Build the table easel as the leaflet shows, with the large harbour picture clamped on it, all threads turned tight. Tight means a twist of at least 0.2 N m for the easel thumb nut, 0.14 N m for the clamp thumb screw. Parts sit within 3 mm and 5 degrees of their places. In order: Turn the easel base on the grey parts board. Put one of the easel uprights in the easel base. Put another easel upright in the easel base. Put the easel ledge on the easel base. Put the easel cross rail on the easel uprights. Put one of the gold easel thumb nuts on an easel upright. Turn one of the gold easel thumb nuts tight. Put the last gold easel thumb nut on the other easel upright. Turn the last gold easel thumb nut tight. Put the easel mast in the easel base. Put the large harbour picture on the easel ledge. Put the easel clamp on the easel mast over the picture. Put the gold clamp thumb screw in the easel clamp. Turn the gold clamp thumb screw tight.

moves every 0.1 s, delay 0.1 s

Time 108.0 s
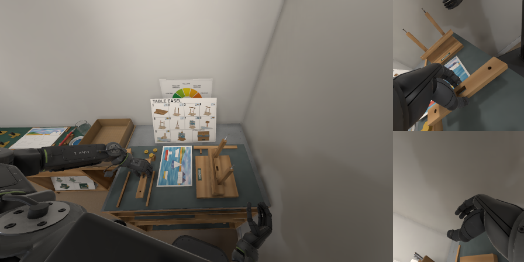C548 R554629280500479598599512503036t513515605i518564605m503563605r489564602l477566592e564618176 L436659323500600493400500499027t513481605i518442606m504442606r490442602l478447592e384566282 E517546

hold
hold
hold
L511490506504498497500
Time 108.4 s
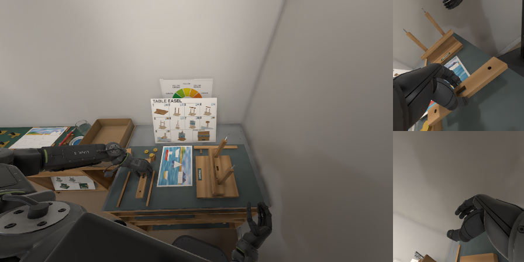C548 R554629280500479598599512503036t513515605i518564605m503563605r489564602l477566592e565618176 L437660323500600493400500499027t513481605i518442606m504442606r490442602l477446592e385566282 E517546

L521480513508496493500
L532469521513493489500
L539462526516491487500
L544458529518490485500
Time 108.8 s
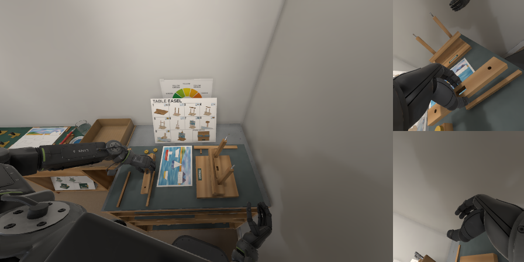C548 R554629280500479598599512503036t513515605i518564605m503563605r489564602l477566592e565618176 L445652329509599504401510493027t513481605i518442606m504442606r490442602l477446592e384565281 E517546

L546456530519490485500
L547456530519490484500
L547455530519490484500
L546453530518488485500
